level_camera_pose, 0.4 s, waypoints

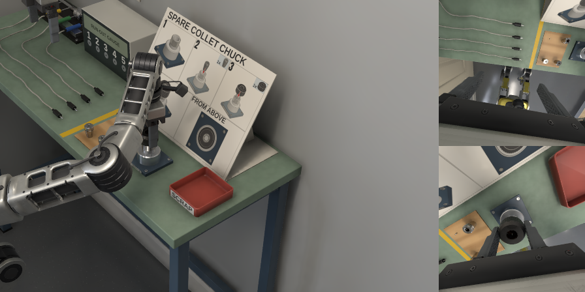R -125 1138 1441, 0 100 0, 43 0 -90, 49. L -405 955 1641, 0 100 0, 59 0 -81, 110. Base. Camera 1221, 3 63 78, 100 -5 0
R469785610500600500543500410049 L399739660500600500559500419110 B500500500

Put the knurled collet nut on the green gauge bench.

R469775608500600500544500410039
